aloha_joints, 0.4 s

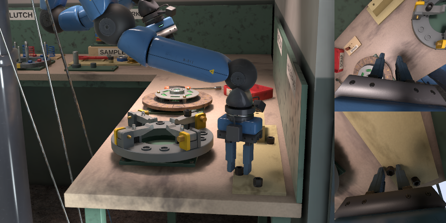R joints 22 20 56 0 -76 102, 506 -390 27, 0 0 -100, 83 -56 0, 30. L joints -25 -14 125 1 -87 140, 400 66 208, 38 -18 -91, -85 -45 -27, 30. Torso joints 845. Base. Camera 228 -1557 511, 9 96 -28, 99 -10 -2
[-0.430, -0.240, 2.187, 0.010, -1.512, 2.440, 0.32, 0.387, 0.354, 0.978, -0.002, -1.332, 1.781, 0.32, 0.845, 0.000, 0.000, 0.000]

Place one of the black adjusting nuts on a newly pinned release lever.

[-0.430, -0.240, 2.187, 0.010, -1.510, 2.440, 0.32, 0.387, 0.355, 0.977, -0.002, -1.330, 1.784, 0.00, 0.845, 0.000, 0.000, 0.000]
